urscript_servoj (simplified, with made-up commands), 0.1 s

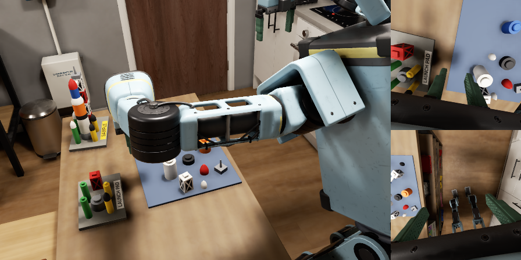R joints 121 8 -68 87 100 -114 83, 432 2 344, 0 0 -100, 0 -100 0, 110. L joints -25 100 37 101 94 -81 1, 412 522 125, -1 2 -100, -27 -96 -2, 35. Torso joints 459. Base. Camera -395 772 768, 71 -39 -58, -52 -85 -6
right: servoj([2.1087, 0.1396, -1.1784, 1.5193, 1.7525, -1.9912, 1.4549])
right: rq_move(0)
left: servoj([-0.4391, 1.7450, 0.6394, 1.7574, 1.6474, -1.4121, 0.0231])
left: rq_move(174)
set_torso([0.459])
set_base([0.000, 0.000, 0.0000])

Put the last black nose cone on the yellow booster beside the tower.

right: servoj([2.1093, 0.1404, -1.1773, 1.5202, 1.7531, -1.9914, 1.4555])
left: servoj([-0.5317, 1.8970, 0.6566, 1.7670, 1.7207, -1.3012, 0.1323])
set_base([0.000, 0.000, -0.0002])
